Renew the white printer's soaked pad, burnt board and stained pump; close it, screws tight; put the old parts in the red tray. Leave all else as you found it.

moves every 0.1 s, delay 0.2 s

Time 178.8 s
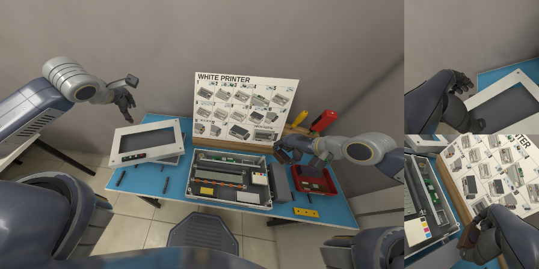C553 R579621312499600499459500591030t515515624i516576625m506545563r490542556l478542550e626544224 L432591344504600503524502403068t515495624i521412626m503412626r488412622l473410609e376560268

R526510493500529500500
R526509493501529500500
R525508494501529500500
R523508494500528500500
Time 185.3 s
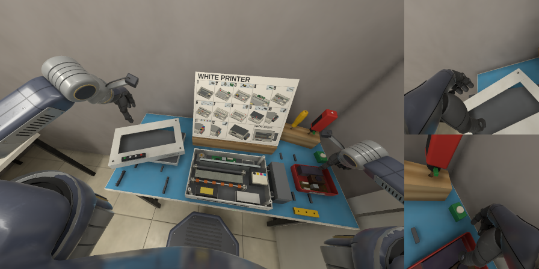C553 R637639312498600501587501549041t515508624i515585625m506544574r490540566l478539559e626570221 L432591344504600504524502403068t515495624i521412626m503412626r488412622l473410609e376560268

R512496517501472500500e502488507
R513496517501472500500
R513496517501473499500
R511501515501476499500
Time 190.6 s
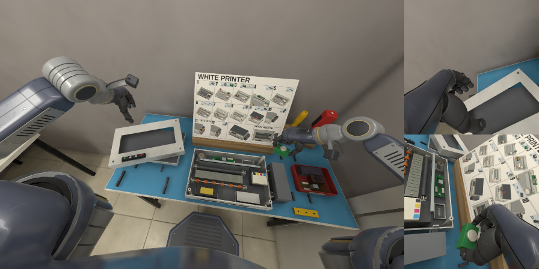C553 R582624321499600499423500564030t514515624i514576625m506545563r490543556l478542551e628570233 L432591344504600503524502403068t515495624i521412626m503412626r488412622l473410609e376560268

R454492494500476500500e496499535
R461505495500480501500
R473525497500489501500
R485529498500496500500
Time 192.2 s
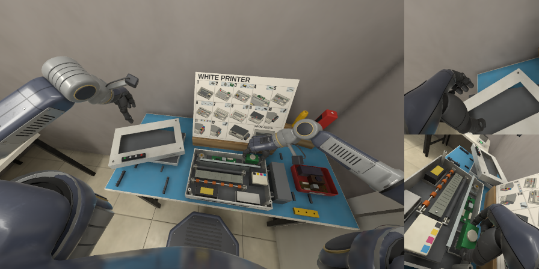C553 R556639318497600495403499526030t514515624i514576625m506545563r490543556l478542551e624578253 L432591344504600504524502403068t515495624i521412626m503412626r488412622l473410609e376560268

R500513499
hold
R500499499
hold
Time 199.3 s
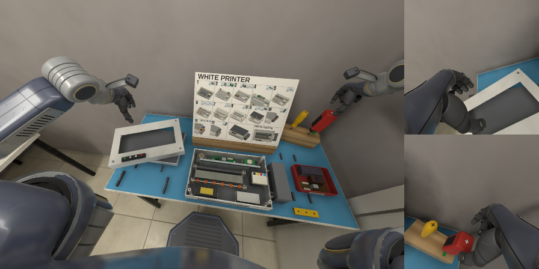C553 R637596355500600500539500592043t515507624i515587625m506543576r490540566l478539559e625546252 L432591344504600504524502403068t515495624i521412626m503412626r488412622l473410609e376560267

Rt500488498i504511498m499554530r496566542l493559540
Rm500541510r498551520l492563518
Rm500519500r501526502l496539499
Rr501512498l500514495
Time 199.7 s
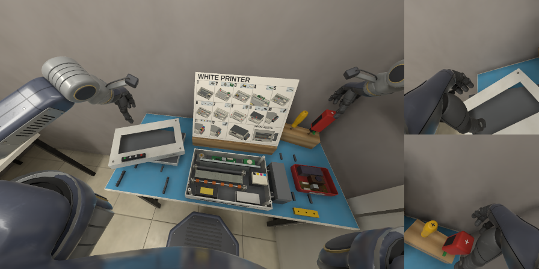C553 R637596355500600500539500592095t515489623i520605625m504593626r487586624l474575610e625546252 L432591344504600504524502403068t515495624i521412626m503412626r488412622l473410609e376560267

Rt500502501i500497501m500498500r501503498l500501500
Rt500510501i500489501m500488500r500492499l500496502
Rt500511501i500489501r500490499l500492504
Rt500513501i500487500m500488500r500489500l501492503
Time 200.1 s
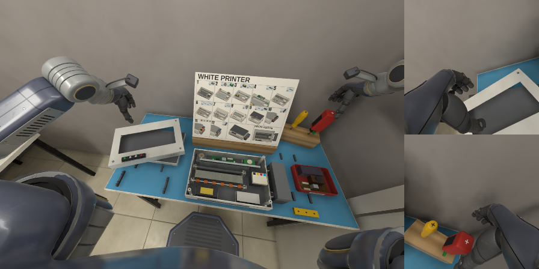C553 R637596355500600500539500592096t515489623i521604625m504603625r488602622l472600604e625546252 L432591344504600504524502403068t515495624i521412626m503412626r488412622l473410609e376560267

Ri500489500m500494500r500496500l501492503
Ri500495500m500495500r500495500l500497501
Rt500503498i500496500m500495500r500495500l500497501
Rt500497500m500499500r500496500
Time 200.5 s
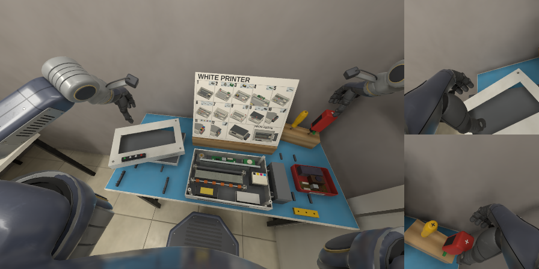C553 R637596355500600500539500592070t515504626i521588625m504590625r488590622l473590609e625546252 L432591344504600504524502403068t515495624i521412626m503412626r488412622l473410609e376560267

Rt500507501i500492500m500496500
R500498499t500503500i500499500m500499500l500499500
Rt500501499
Rt500498499
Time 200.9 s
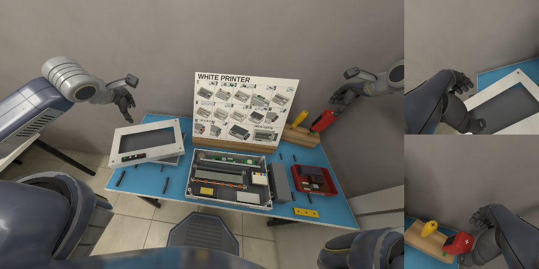C553 R637596355500600500539500592064t515506625i521583625m504586625r488586622l473588609e625546252 L432591344504600504524502403068t515495624i521412626m503412626r488412622l473410609e376560267

Rt500499500i501500500m500499500
Rt500511500i500494500m500497500
Rt500501500i500499500m500499500
R500502498t500501500i500502500m500501500
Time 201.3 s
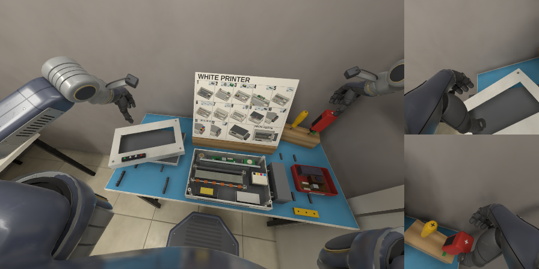C553 R637595355500600500539500592064t515506625i521585625m504585625r488586622l472588609e625546252 L432591344504600504524502403068t515495624i521412626m503412626r488412622l473410609e376560267

R500509498i500504500
R500519498500501500500
R500530498
R500538499500500500500e502518502
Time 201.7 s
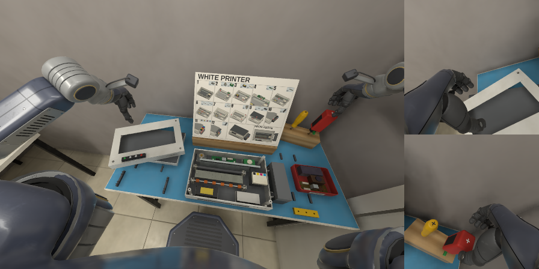C553 R638598355500600500539500592061t515509625i521585625m504585625r488586622l472588609e625547252 L432591344504600504524502403068t515495624i521412626m503412626r488412622l473410609e376560267

R500540499e501517503
R500533499
R499517499
hold
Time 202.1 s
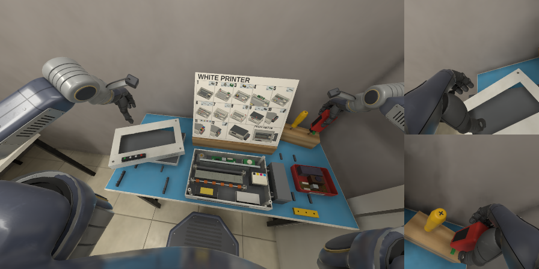C553 R638615355500600500540500592062t515509625i521585625m504585625r488586622l472588609e626554252 L432591344504600503524502403068t515495624i521412626m503412626r488412622l473410609e376560267

hold
hold
R500499499t500505500i500493500m500493500r500493500l500493500
Rt500510500i500488500m500488500r500488500l500488500
Rt500511500i500488500m500488500r500488500l500489500
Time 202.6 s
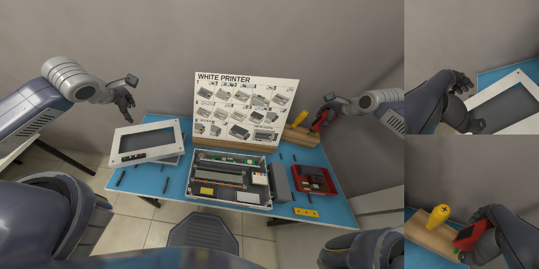C553 R637617355500600500539500592062t515509625i521585625m504585625r488586622l472588609e626556252 L432591344504600504524502403068t515495624i521412626m503412626r488412622l473410609e376560267

Rt500510500i500488500m500488500r500488500l500489500
Rt500510500i500495500m500495500r500495500l500495500
Rt500502499i500498499m500499499r500495500l500495500
Rt501513497i500494498m500498498r500498499
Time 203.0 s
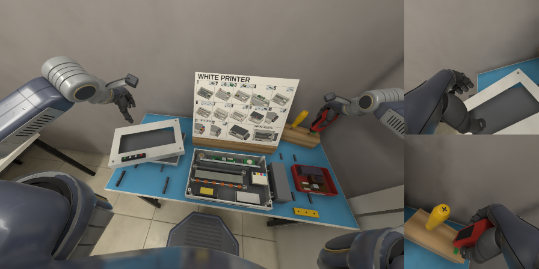C553 R638617355500600500540500592040t515518625i521573626m504573626r488573622l472575609e626556252 L432591344504600503524502403068t515495624i521412626m503412626r488412622l473410609e376560267

Rt501523494i500488497m500494498r500496499
Rt502528492i499485497m500492498r500496499
hold
Rt501528492i499483496m500490498l500497500
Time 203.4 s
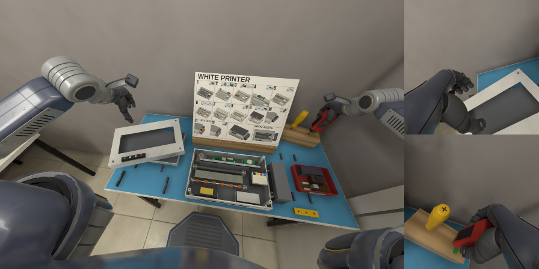C553 R638617355500600500539500592037t516520624i521572625m504573625r487572622l472570609e626556252 L432591344504600503524502403068t515495624i521412626m503412626r488412622l473410609e376560267

hold
hold
R500480499 L516501496502501489500t500506500i500493500m501493500r500493500l500494498
R500461498 L532503494503503477500t500514500i500485500m501485500r500487500l500489495
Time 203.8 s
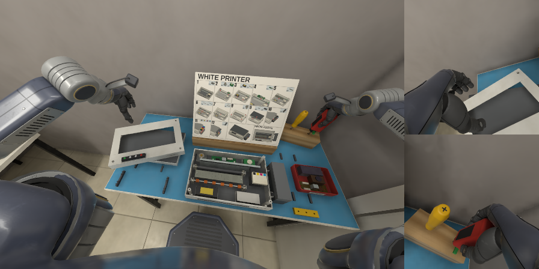C553 R638617355500600500539500592036t516521624i520572625m504572626r487571622l472568609e626556252 L432591344504600504524502403068t515495624i521412626m503412626r488412622l473410609e376560267

R499452498e498478500 L536504492504504473500t500516499m500483500r500486500
R498451498e496475502 L535504492504503473500i500490498r500490500l500492496
R498448499e496481504 L537505493504503473500r500493500l499493496
R495449498e498495504 L537505494504503473500
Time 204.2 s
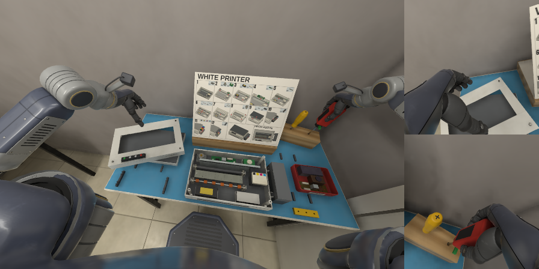C553 R637605355500600500540500592036t516520624i520572625m504571626r487571622l472567609e625551251 L444592342531595506521500402094t515508624i521398626m504399626r488400622l473402606e376572265

R481459492500499500500t499528492m501491497r501496499e501504500 L537505494504503473500
R467471484499498500500e502504494 L538506493503503473500
R458482479499497500500 L538506493503503473500
R453492477500497500500 L538507493504503473500e537550478
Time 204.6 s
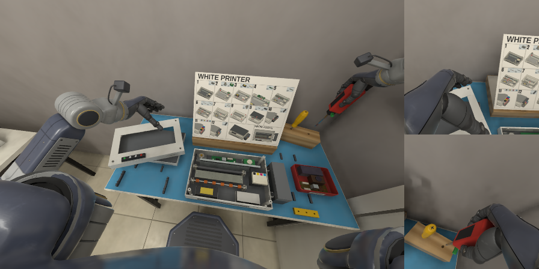C553 R634584353500600500539500592036t516520624i520572625m504571626r487571622l472567609e625547251 L462594340566574509515498401096t515512623i521399626m504394626r488393622l473399604e383593259

R450499477500497500500e502502490 L538507493504503473500e542546474
R451500477499497500500e502508496 L539507493504503473500e546540474
R451501478499497500500 L540506494504503473500e539530478
R451501479499497500500 L537505495504503475500e521514486
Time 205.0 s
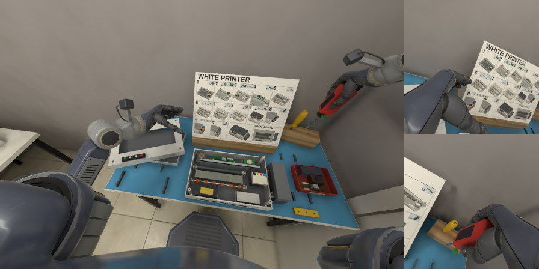C553 R614580344500600500535500594036t515520624i521571625m504571626r488571622l472567609e626547246 L481596337591541508510498400096t515512623i521399626m504394626r488393622l473399604e398615250

R450500480499497500500 L521504496502501485500e506503494
R448500482499497500500e498506517 L505502498500500495500
R447500484499497500500
R447500488500497500500e493503530
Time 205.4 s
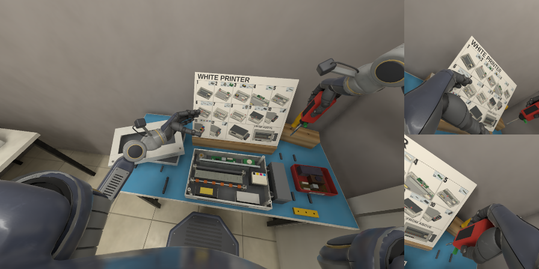C553 R593581336501600499531501595036t515520624i521571625m504571626r488571622l472567609e626546245 L496597335600508506506500400096t515512623i521399626m504394626r488393622l473399604e409623243

R448500491500497500500e490503536
R447500493499497500500e485505544
R447500495499496500500
R446500498499496500500
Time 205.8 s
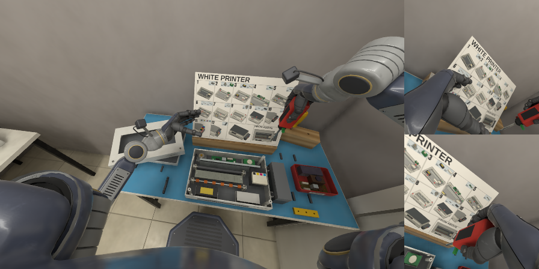C553 R570582330501600499527501596036t515520624i521571625m504571626r488571622l472567609e623548258 L496597335600507506506500400096t515512623i521399626m504394626r488393622l473399604e409623243

R446500500499497500500
R447500503499497500500e467487541
R448500504500496500500e463486537
R448500504500496500500
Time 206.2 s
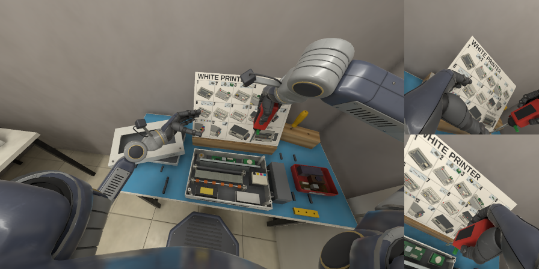C553 R547582330501600498522502598036t515520624i521571625m504571626r488571622l472567609e613546278 L496597335600507506506500400096t515512623i521399626m504394626r488393622l473399604e409623243

R448499504500496500500
R451499504500497500500
R470499502
R491499499
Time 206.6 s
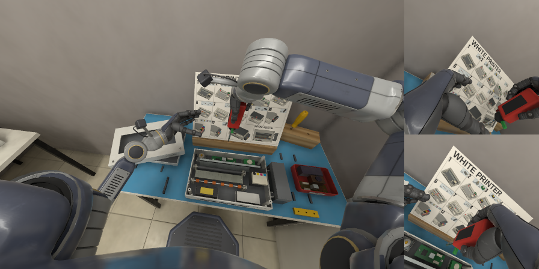C553 R524583332502600497516503599036t515520624i521571625m504571626r488571622l472567609e595542294 L496597335600507506506500400096t515512623i521399626m504394626r488393622l473399604e409623243

hold
hold
hold
hold
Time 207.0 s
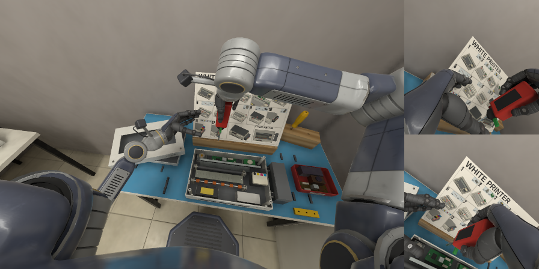C553 R516583333502600497515503599036t515520624i521571625m504571626r488571622l472567609e589541298 L496597335600507506506500400096t515512623i521399626m504394626r488393622l473399604e409623243

hold
L500501498
hold
hold
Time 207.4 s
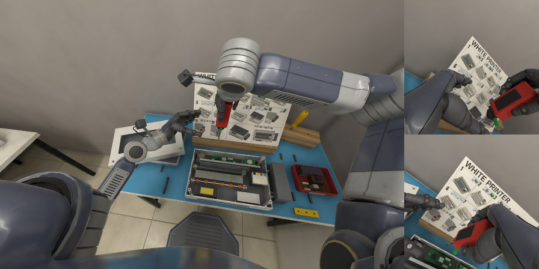C553 R516583333502600497515503599036t515520624i521571625m504571626r488571622l472567609e589542298 L496597335600507506506500400096t515512623i521399626m504394626r488393622l473399604e409623243

hold
B499500500
B493501500
B480503500
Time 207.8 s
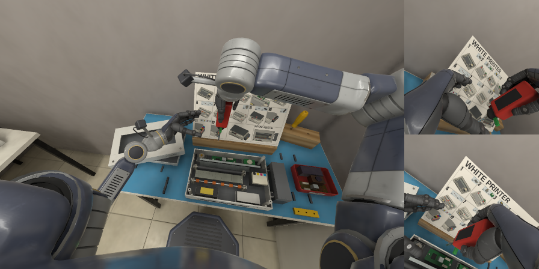C553 R516583333502600497515503599036t515520624i521571625m504571626r488571622l472567609e589542298 L496597335600507506506500400096t515512623i521399626m504394626r488393622l473399604e409623243

R499497496 B466505500
Re500497499 B454507500
B446508500
B442509500
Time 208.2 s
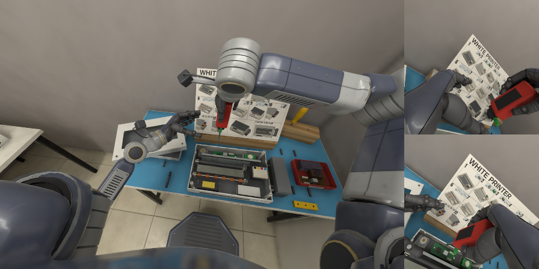C553 R516583332502600497515503599036t515520624i521571625m504572626r488571622l472567609e589541298 L496597334600507505505500400096t515512623i521399626m504394626r488393622l473399604e409622243

B443509500
B447508500
B455506500
B465505500
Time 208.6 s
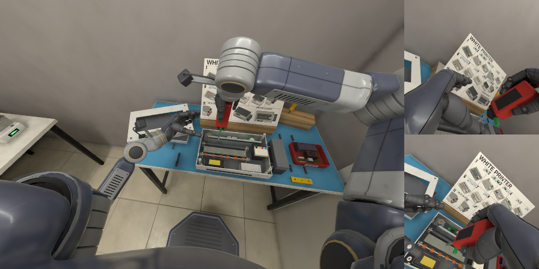C553 R516583333502600497515502599036t515520624i521571625m504571626r488571622l472567609e590541301 L496597335600507506506500400096t515512623i521399626m504394626r488393622l473399604e410623247

B478504500
hold
hold
hold
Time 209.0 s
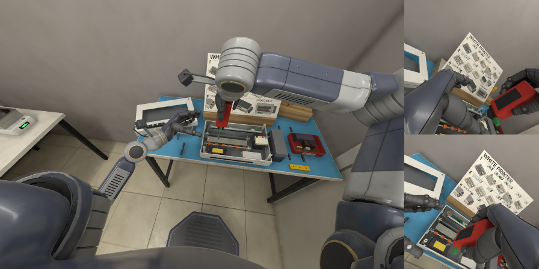C553 R516583334502600498515502599036t515520624i521571625m504571626r488571622l472567609e589541300 L496597336600507506506500400096t515512623i521399626m504394626r488393622l473399604e410623245

hold
hold
hold
hold
